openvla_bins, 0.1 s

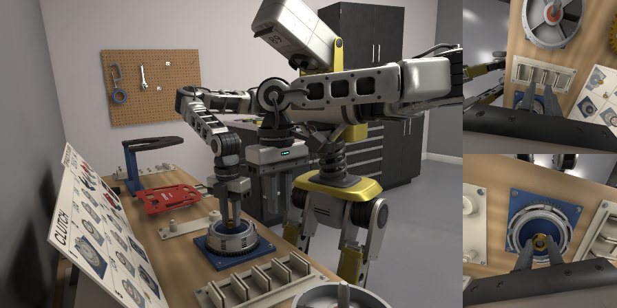R -1 178 795, 7 97 22, 80 8 -59, 26. L 92 98 571, 7 97 21, -89 16 -43, 18. Base. Camera 416, -7 -97 -22

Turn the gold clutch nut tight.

128 128 128 131 167 137 0 128 128 128 128 128 128 42 128 128 128
